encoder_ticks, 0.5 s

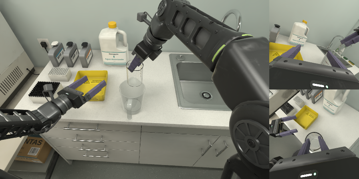R joints -69 25 -54 83 20 66 135, 534 30 260, 26 39 -88, 84 -55 1, 35. L joints 8 -1 -21 142 109 58 34, 522 214 173, 86 -50 -7, -47 -85 24, 110. Torso joints 535. Camera 51 6 634, 68 4 -73, 5 -100 0
1267,2332,1438,2994,2277,2800,3584,35,2134,2039,1807,3665,3285,2711,2431,110,535

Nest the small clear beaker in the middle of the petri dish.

1232,2312,1435,3022,2258,2795,3605,39,2134,2039,1807,3666,3286,2710,2430,110,535
